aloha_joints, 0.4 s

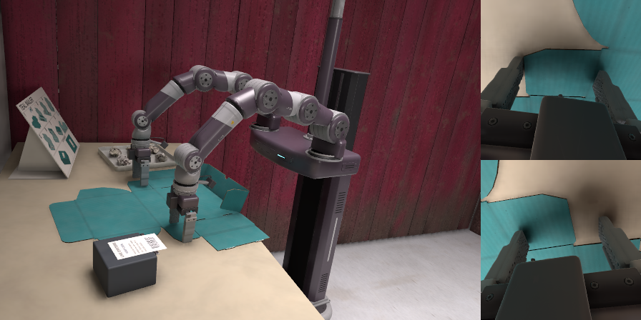R joints 4 62 11 61 6 46 -8, 584 -206 17, 1 8 -100, 0 -100 -8, 94. L joints 3 68 -3 70 7 45 -8, 583 199 18, 0 -9 -100, 0 -100 9, 94. Torso joints 672. Base. Camera 973 1092 551, -51 -80 -30, -86 50 11
[0.057, 1.190, -0.054, 1.225, 0.123, 0.786, -0.145, 0.99, 0.068, 1.082, 0.193, 1.059, 0.112, 0.807, -0.144, 1.00, 0.672, 0.000, 0.000, 0.000]

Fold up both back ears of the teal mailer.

[0.081, 1.121, -0.025, 1.316, 0.141, 0.714, -0.149, 0.99, 0.070, 1.085, 0.193, 1.057, 0.118, 0.806, -0.152, 1.00, 0.672, 0.000, 0.000, 0.000]
